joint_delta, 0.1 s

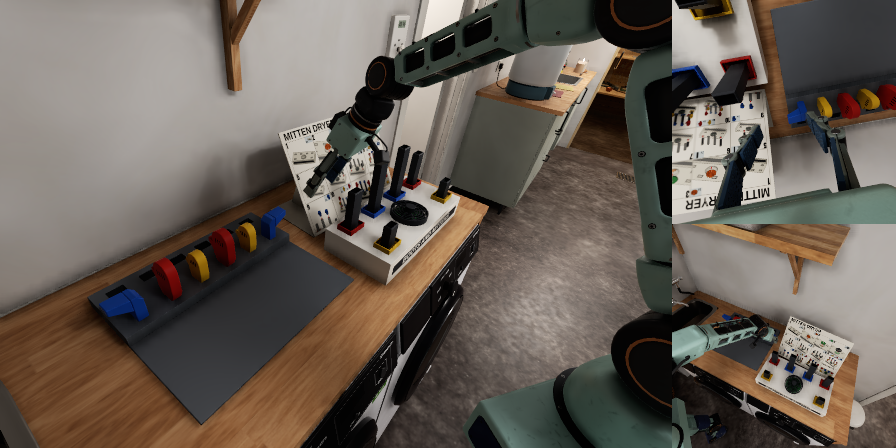R joints -9 28 12 93 7 35 -27, 617 241 222, 34 29 -89, -65 76 0, 77. Torso joints 425. Base. Camera -52 450 604, 76 -29 -58, -29 -95 9

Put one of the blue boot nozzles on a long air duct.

R442553477452483459567500 B500500500
